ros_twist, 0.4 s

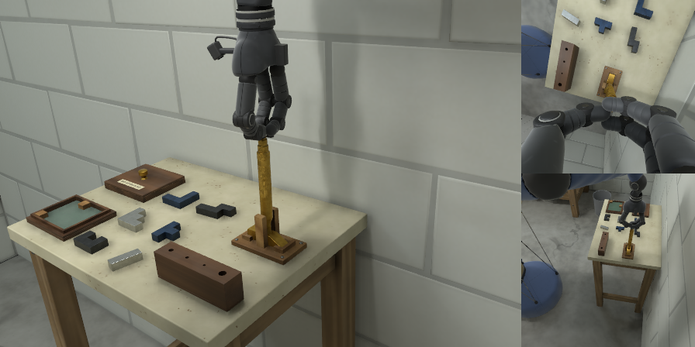R 858 -56 220, 0 1 -100, 99 13 0, 0, tips 0 -8 158, 15 1 157, -15 1 157. Camera 188 -532 509, 74 54 -40, 56 -83 -7

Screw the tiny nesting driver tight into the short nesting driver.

twist: {linear: {x: 0.000, y: -0.002, z: 0.001}, angular: {x: 0.00, y: -0.02, z: 0.11}}
gripper: {position: 0.014}
thumb: {thumb_x: 0.000, thumb_y: -0.065, thumb_z: 0.023}
index: {index_x: 0.000, index_y: 0.049, index_z: 0.012}
middle: {middle_x: 0.000, middle_y: 0.048, middle_z: 0.011}
